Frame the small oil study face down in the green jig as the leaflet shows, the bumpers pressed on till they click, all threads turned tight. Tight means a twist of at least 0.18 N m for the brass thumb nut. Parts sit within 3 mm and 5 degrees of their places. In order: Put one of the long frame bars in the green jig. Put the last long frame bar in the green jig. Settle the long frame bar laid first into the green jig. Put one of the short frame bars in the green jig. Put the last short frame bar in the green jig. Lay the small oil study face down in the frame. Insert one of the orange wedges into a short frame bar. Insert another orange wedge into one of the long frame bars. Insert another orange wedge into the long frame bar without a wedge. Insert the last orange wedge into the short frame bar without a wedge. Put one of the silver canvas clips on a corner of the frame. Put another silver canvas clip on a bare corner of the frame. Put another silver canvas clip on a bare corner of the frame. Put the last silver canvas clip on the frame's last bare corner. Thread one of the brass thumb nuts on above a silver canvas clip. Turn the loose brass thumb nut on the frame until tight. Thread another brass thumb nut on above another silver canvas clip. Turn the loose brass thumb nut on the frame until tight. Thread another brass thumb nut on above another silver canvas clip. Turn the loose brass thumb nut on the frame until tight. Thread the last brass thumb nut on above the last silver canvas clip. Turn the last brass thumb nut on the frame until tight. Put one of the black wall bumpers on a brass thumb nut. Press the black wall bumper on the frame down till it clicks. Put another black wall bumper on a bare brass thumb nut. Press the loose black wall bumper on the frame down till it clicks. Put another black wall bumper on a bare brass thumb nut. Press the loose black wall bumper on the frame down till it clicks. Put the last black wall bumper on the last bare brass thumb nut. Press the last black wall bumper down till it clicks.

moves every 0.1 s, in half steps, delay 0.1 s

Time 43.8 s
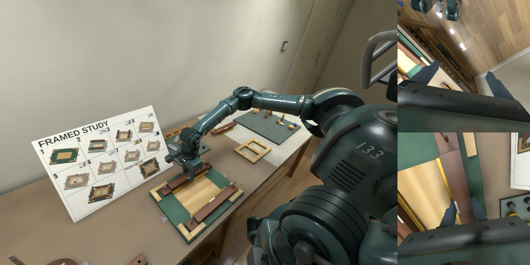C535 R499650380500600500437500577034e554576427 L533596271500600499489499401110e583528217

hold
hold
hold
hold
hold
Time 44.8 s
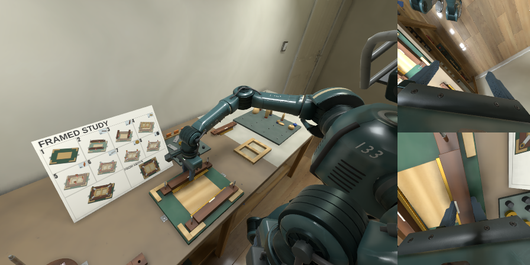C535 R499648380500600500437500577034e554575428 L533596271500600499489499401110e583528217

hold
R500498500
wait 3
R497498500
R492498499498498501500
R489498499
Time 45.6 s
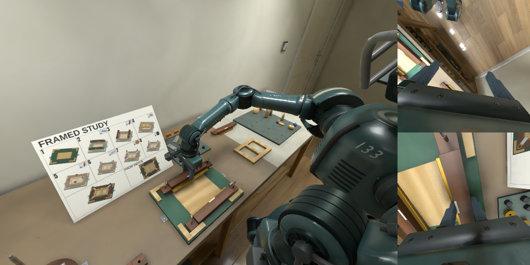C535 R499647380500600500436500577034e554575427 L533596271500600499489499401110e583528217

R489500499498498501500
R489498499498496501500
R489498499
R487498500500498503500
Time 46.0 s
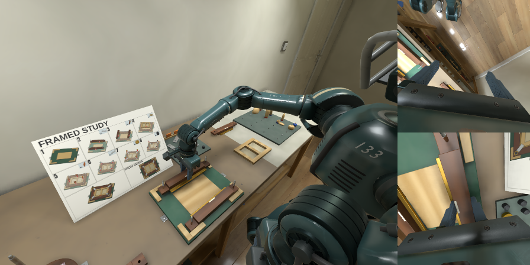C535 R496647380499600498435500576034e554575426 L533596271500600499489499401110e583528217

R492502499500498503500
R497506500
R503510500502500499500
R504510502503500495500
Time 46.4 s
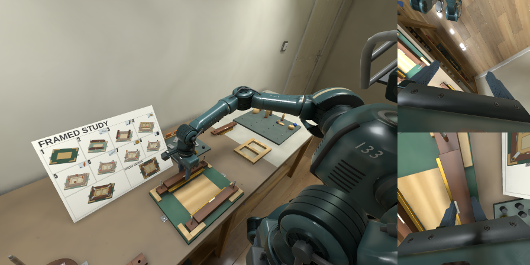C535 R495648379498600498434500575034e553576426 L533596271500600499489499401110e583528217

R502506499
R499504496
R497502497
R497504500498500504500
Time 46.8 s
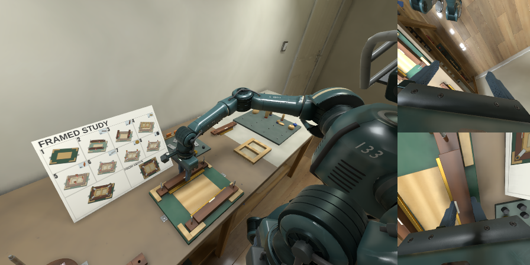C535 R495649379500600500434500575034e553576424 L533596271500600499489499401110e583528217

R497504500497500505500
R495502504
R495502504
R497506503
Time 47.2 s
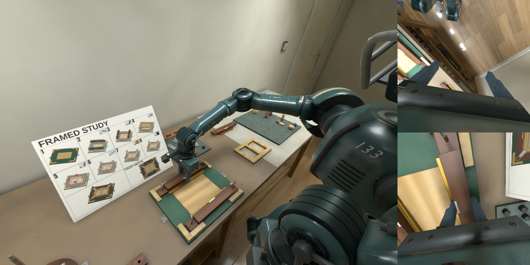C535 R495650380498600498434500575034e553577425 L533596271500600499489499401110e583528217

R498510501
R500508500
hold
hold
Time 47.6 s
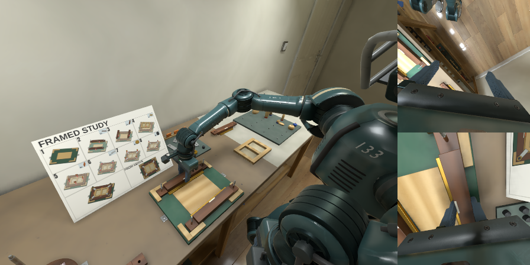C535 R495652380498600498434500575034e553577425 L533596271500600499489499401110e583528217

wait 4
R500502500500500500513
hold
hold
hold
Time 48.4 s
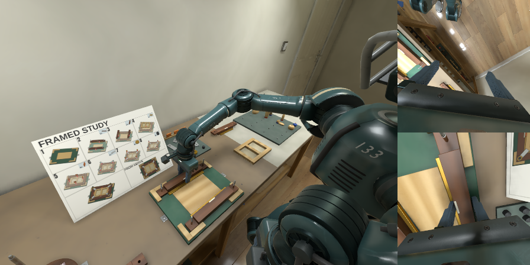C535 R495652380498600498434500575046e553578425 L533596271500600499489499401110e583528217

hold
hold
R502488499
R505474496
R513464487
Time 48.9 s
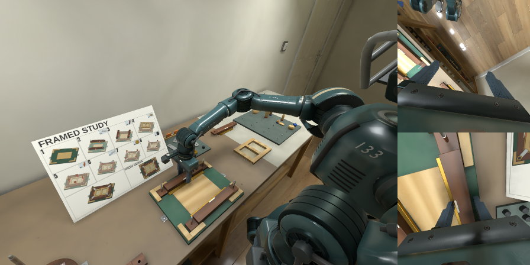C535 R495650379498600498434500575047e553577425 L533596271500600499489499401110e583528217

R527462470502500499504
R548468448
R565476428502500496500
R574486421502500496500
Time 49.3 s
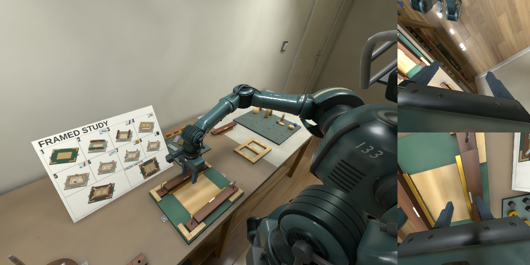C535 R502643371499600499434500575051e553573426 L533596271500600499489499401110e583528217

R574490421502500496500
R567492427503500497500
R559494436503500497500
R546498449502500496500
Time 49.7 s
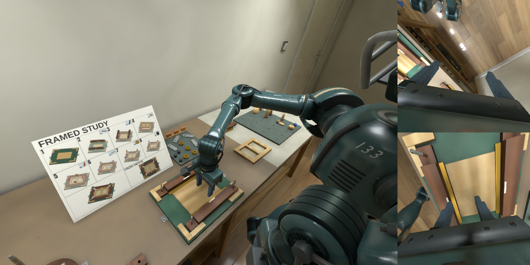C535 R518641354501600502434499575051e550571419 L533596271500600499489499401110e583528217

R536502462
R525504474
R516504482
R510504490
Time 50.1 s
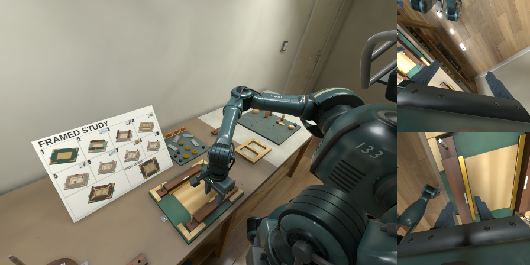C535 R524641348502600502434500575051e549572416 L533596271500600499489499401110e583528217

R506504495
hold
hold
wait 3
R500510500e498496494
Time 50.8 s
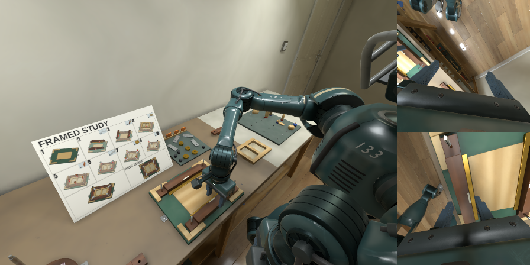C535 R525642347503600502434500575051e549572415 L533596271500600499489499401110e583528217

R501522502e499504496
R501530502
R501536502
R500530500
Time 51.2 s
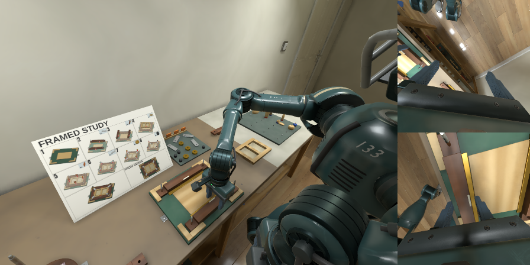C535 R525646348503600502434500575051e549573415 L533596271500600499489499401110e583528217

R500518500
R500508500
hold
hold
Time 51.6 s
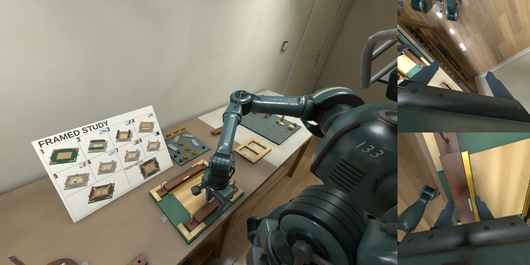C535 R525650347503600502434500575051e549576414 L533596271500600499489499401110e583528217

R501500502500500500471
hold
hold
hold
hold
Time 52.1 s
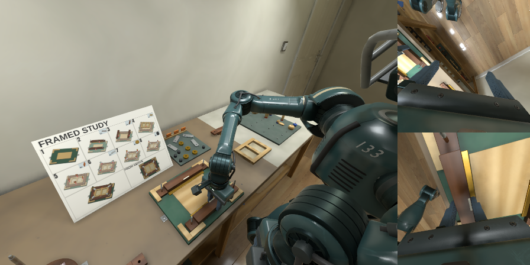C535 R525650348502600502434500575034e549576415 L533596271500600499489499401110e583528217

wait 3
R499498498
R497496500
R494496499
R493496498498500501500
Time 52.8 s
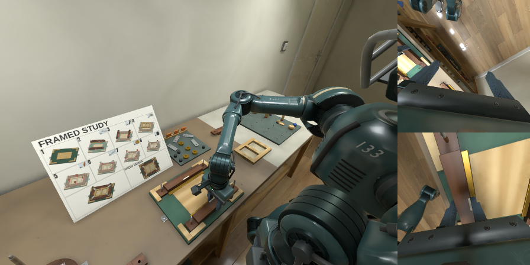C535 R525650348503600502434500575034e549576414 L533596271500600499489499401110e583528217

R495498497
R495498497
R495500497498500501500
R497502497497500503500
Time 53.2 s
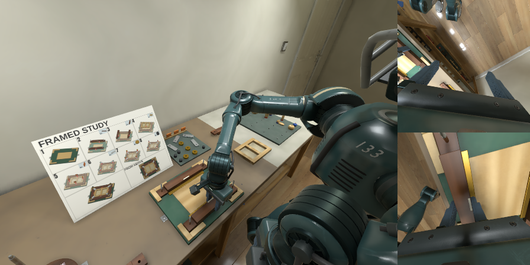C535 R524649347502600501434500575034e549576414 L533596271500600499489499401110e583528217

R500502497497500505500
R503500495
R503502495
R502506496
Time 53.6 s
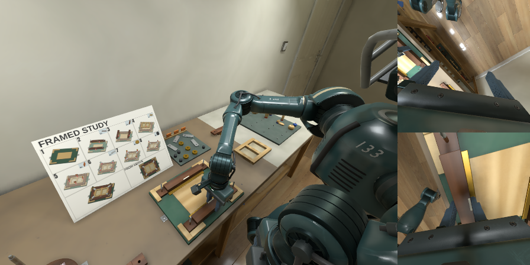C535 R524650347500600500434500575034e549576415 L533596271500600499489499401110e583528217

R500510497
R500508500
R500506500
hold
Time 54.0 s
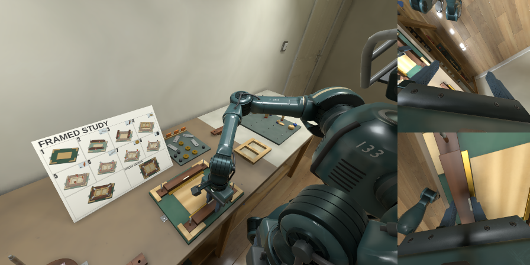C535 R524651346500600500434500575034e549576415 L533596271500600499489499401110e583528217

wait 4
R500502500500500500513
hold
hold
hold
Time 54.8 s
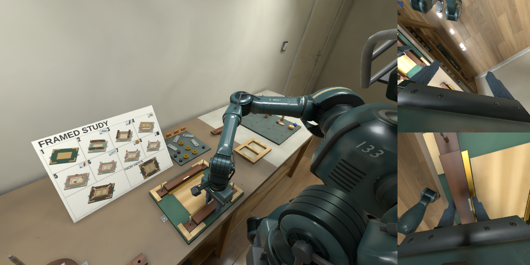C535 R524651346500600500434500575044e549577415 L533596271500600499489499401110e583528217

hold
hold
R500488500
R501474504
R504464520
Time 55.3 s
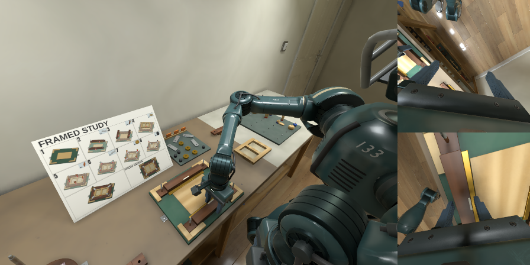C535 R524649347500600500434500575047e549575415 L533596271500600499489499401110e583528217

R509466542
R514474574
R520484600499502498503
R525490619
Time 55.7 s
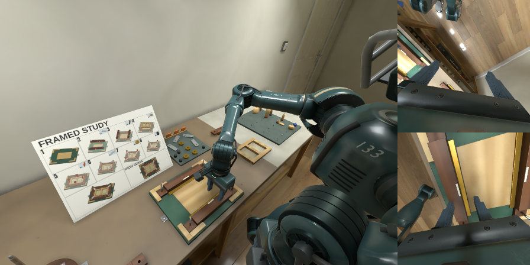C535 R526644358500600500434500575047e552572424 L533596271500600499489499401110e583528217

R528494625
R527496630
R526496629e582484588
R526496629502502499500
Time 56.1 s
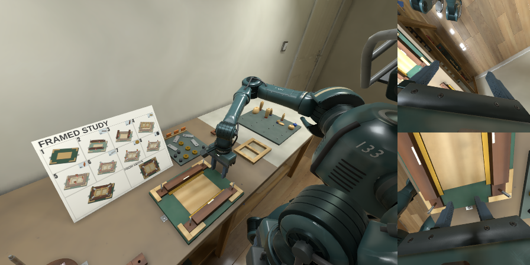C535 R532642388500600499434500576050e571569450 L533596271500600499489499401110e583528217

R526496629502502499503
R527496628
R527498630
R526496629
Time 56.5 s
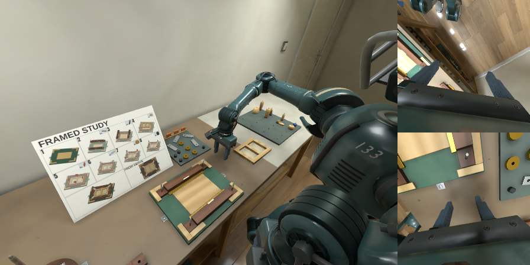C535 R538641415500600500435500576053e592568463 L533596271500600499489499401110e583528217

R526496629502502499500
R526496629
R527498630
R526498629
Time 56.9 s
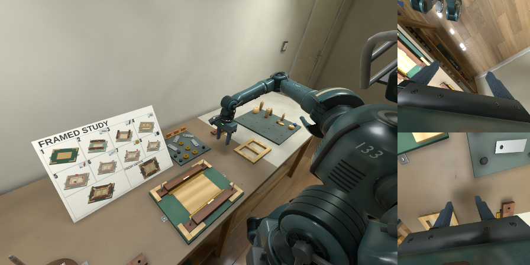C535 R543641442500600500436500577053e611569469 L533596271500600499489499401110e583528217

R526496629500502500500
R524496620
R522498612
R518500594
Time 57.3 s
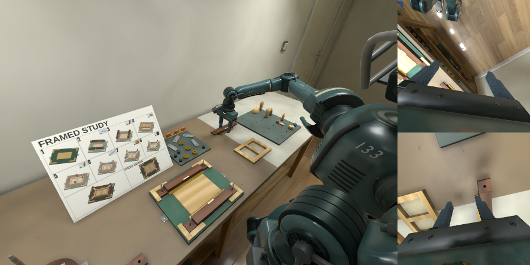C535 R548640465500600499437500577053e620569470 L533596271500600499489499401110e583528217

R515504575502500499500
R512508555
R507510541
R503510526
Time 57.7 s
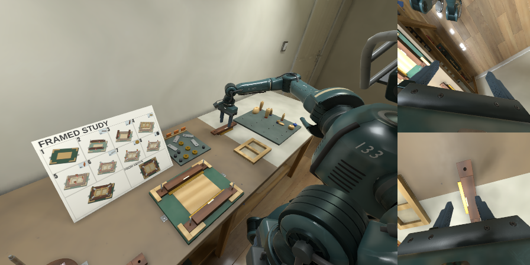C535 R551641480500600500437501577053e623570470 L533596271500600499489499401110e583528217

R501510514
R501510504
R500508500
R500504500
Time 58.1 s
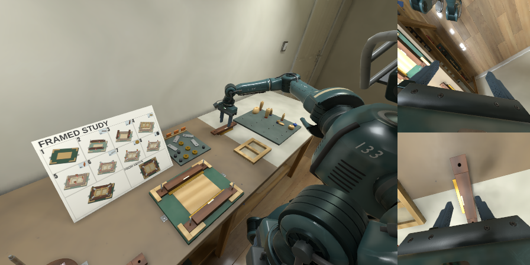C535 R551643482500600500437500577053e623570470 L533596271500600499489499401110e583528217

R500502500
hold
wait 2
R494512502
R491526505
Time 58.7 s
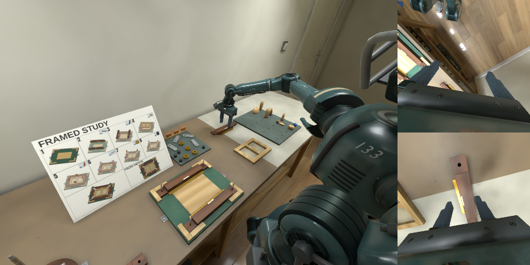C535 R551643482500600500437500577053e623570470 L533596271500600499489499401110e583528217

R491540505
R494548505e479502499
R496542501e482500500
R498530501e486498501
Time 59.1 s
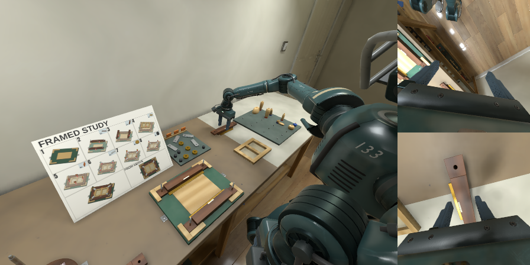C535 R549651483500600500437500577053e619571469 L533596271500600499489499401110e583528217

hold
hold
hold
R500502500500500500469
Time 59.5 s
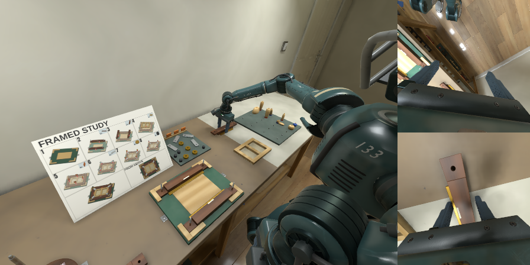C535 R549655483500600500437500577053e617570469 L533596271500600499489499401110e583528217

R500502500
hold
hold
hold
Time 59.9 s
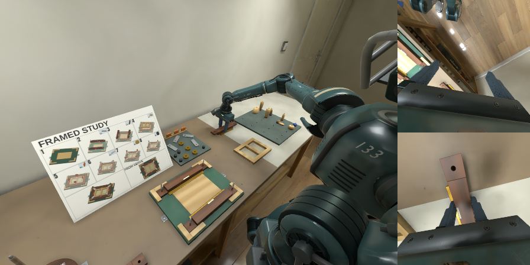C535 R549655483500600500437500577034e617570469 L533596271500600499489499401110e583528217

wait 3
R500488497500502500500
R498476488500506500500
R492464468500514500500
R487462441502526499500
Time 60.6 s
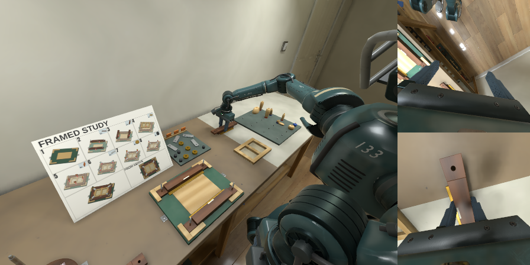C535 R549652481500600500439500579033e618570469 L533596271500600499489499401110e583528217

R480466410502540499500
R475472388502550499500
R471474374500556497500
R471476371500558497500
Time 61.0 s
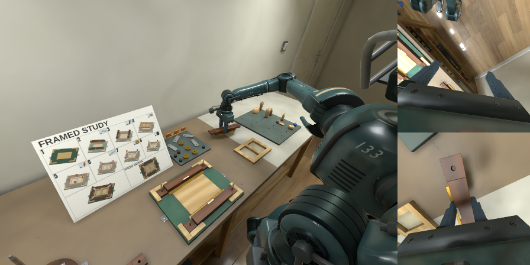C535 R545645462501600501465500594033e615569469 L533596271500600499489499401110e583528217

R473476372503558497500e438490491
R473476370503560497500e427488487
R473476370503560497500e420488478
R473478372502560499500e413492470
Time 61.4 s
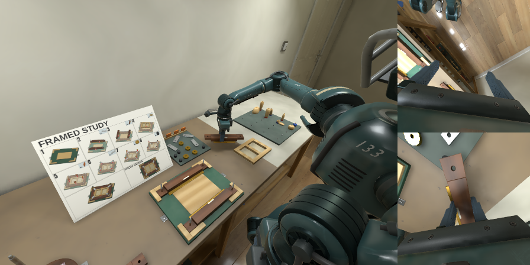C535 R539640435504600501506498600033e600567466 L533596271500600499489499401110e583528217

R471474371502560499500e406490461
R473476372503558497500e405488454
R473478379504554499500e407490447
R475480388504552499500e417488444
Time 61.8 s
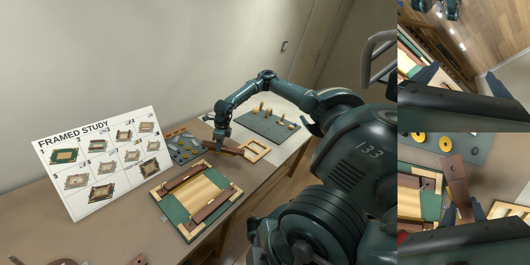C535 R534636411506600501541496591033e585566460 L533596271500600499489499401110e583528217

R479486406503544500500 Le500504500
R485492425502536499500
R487496443500528500500
R493506459500520500500
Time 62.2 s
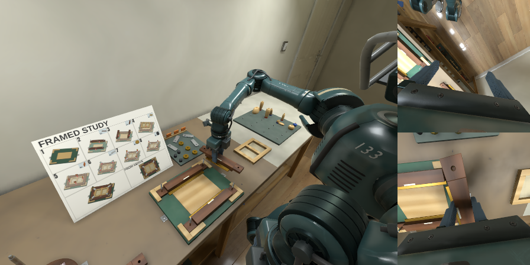C535 R530632391507600502568494573033e570563449 L533596271500600499489499401110e583528217

R494506477501512502500
R497508487
R501508494500502500500
R500508497
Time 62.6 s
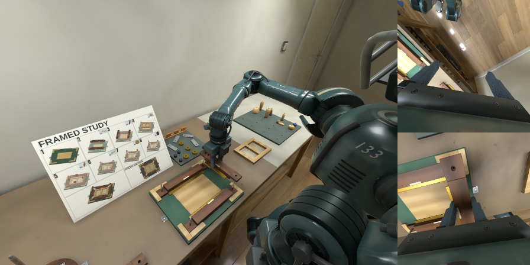C535 R529634384507600502575493566033e566564444 L533596271500600499489499401110e583528217

hold
hold
hold
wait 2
R498504501499500498500
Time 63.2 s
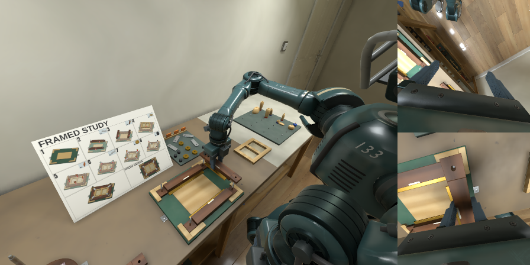C535 R529635384507600502575493566033e566564444 L533596271500600499489499401110e583528217

R498510501
R498512501497500500500
R498512501497498500500
R498508501
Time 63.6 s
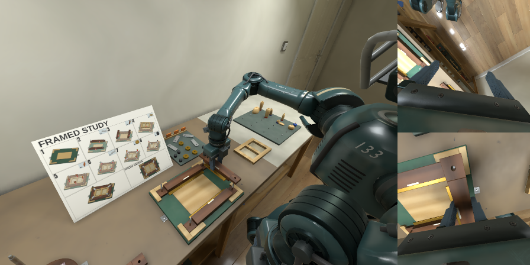C535 R528637385508600500575494566033e566565445 L533596271500600499489499401110e583528217

R500508500
R500506500
R500508500
R500510500
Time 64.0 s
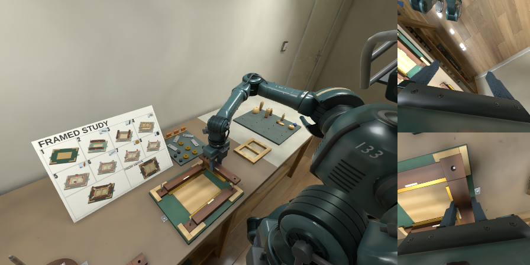C535 R528639385508600500574494567033e566566444 L533596271500600499489499401110e583528217

R500512500
R500514500
R500514500
R502510499
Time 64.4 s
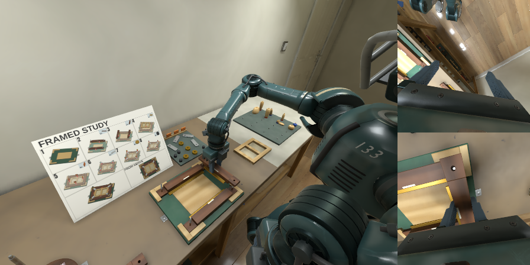C535 R528641385508600500574494567033e566567444 L533596271500600499489499401110e583528217

R500504500
hold
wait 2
R500502500
R500506500
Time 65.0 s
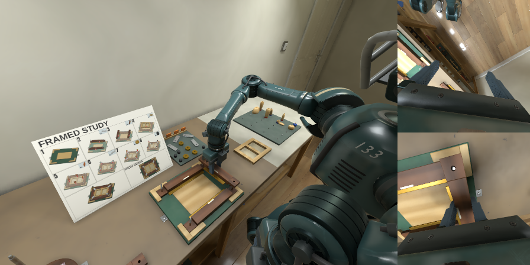C535 R528642385508600500574494567033e565568444 L533596271500600499489499401110e583528217

R498510501
R498510501
R498512501
R500512500
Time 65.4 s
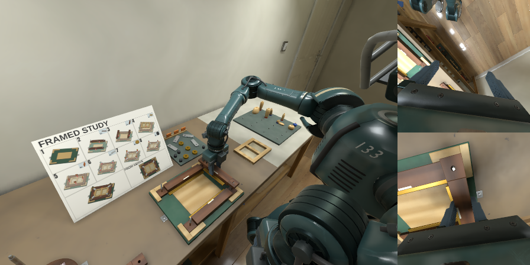C535 R528645385508600500574494566033e565569444 L533596271500600499489499401110e583528217

R500512500
R500510500
R500510500
R500510500
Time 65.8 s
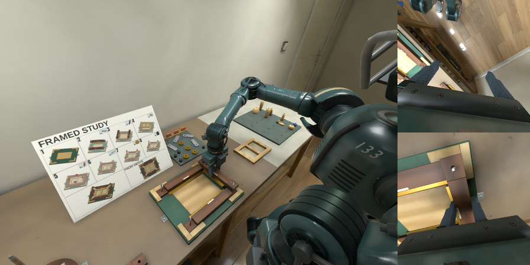C535 R528647385508600500575494566033e565570444 L533596271500600499489499401110e583528217

R500510500501500502500
R500506500503500503500
R500504500501500504500
R499506498501500504500
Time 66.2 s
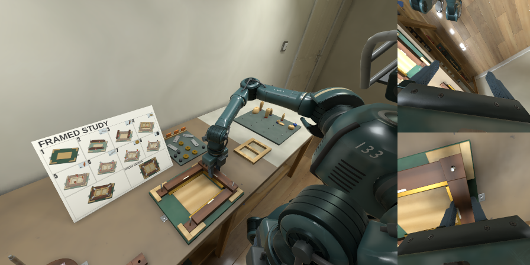C535 R528649385507600501575494566033e565571443 L533596271500600499489499401110e583528217

R500508500500500503500
R500508500500500503500
R500506500498500504500
R502508499
